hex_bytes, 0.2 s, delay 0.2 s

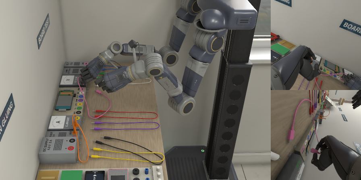R -263 924 1485, -85 52 -5, 1 -7 -100, 3, tips 18 33 106, 18 58 108, 6 45 62, -10 43 56, -22 41 51. L -126 758 1220, -52 59 62, 77 0 64, 7, tips 17 -31 107, 18 -62 108, 7 -44 74, -10 -40 66, -22 -39 60. Base. Camera 999, 0 55 84, 100 -1 0

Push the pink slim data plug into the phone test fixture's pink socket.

7FB7FB803800800800FFF800800800800800800800800800800800800800800800800800800800800800EE1800800800800800800800800800800800800800800800800800800
